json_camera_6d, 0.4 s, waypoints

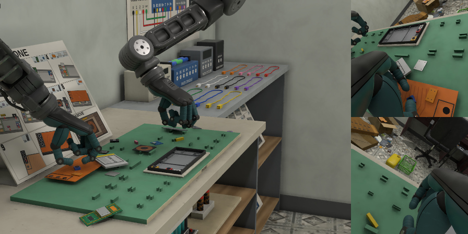R 9 32 1398, 3 96 29, 92 9 -39, 5, tips 18 32 107, 18 62 108, 6 43 74, -10 40 66. L -217 108 1206, 3 98 19, -91 10 -40, 8, tips 17 -30 106, 18 -63 108, 6 -43 74, -10 -40 66. Base. Camera 419, -1 -97 -24
{"right": {"position": [0.009, 0.032, 1.398], "rotation": [0.400, -0.278, 0.874, 0.916, 0.089, -0.391], "gripper": 0.005, "thumb": [0.018, 0.032, 0.107], "index": [0.018, 0.062, 0.108], "middle": [0.006, 0.043, 0.074], "ring": [-0.010, 0.040, 0.066]}, "left": {"position": [-0.217, 0.108, 1.206], "rotation": [0.410, 0.158, -0.898, -0.911, 0.104, -0.398], "gripper": 0.008, "thumb": [0.017, -0.030, 0.106], "index": [0.018, -0.063, 0.108], "middle": [0.006, -0.043, 0.074], "ring": [-0.010, -0.040, 0.066]}, "base": [0.000, 0.000, 0.000]}

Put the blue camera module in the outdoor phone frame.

{"right": {"position": [0.009, 0.032, 1.397], "rotation": [0.399, -0.269, 0.877, 0.917, 0.092, -0.389], "gripper": 0.005, "thumb": [0.018, 0.032, 0.106], "index": [0.018, 0.062, 0.108], "middle": [0.006, 0.043, 0.074], "ring": [-0.010, 0.040, 0.065]}, "left": {"position": [-0.217, 0.116, 1.207], "rotation": [0.401, 0.160, -0.902, -0.916, 0.100, -0.389], "gripper": 0.001, "thumb": [0.017, -0.035, 0.106], "index": [0.018, -0.058, 0.108], "middle": [0.007, -0.043, 0.074], "ring": [-0.010, -0.040, 0.067]}, "base": [0.000, 0.000, 0.000]}
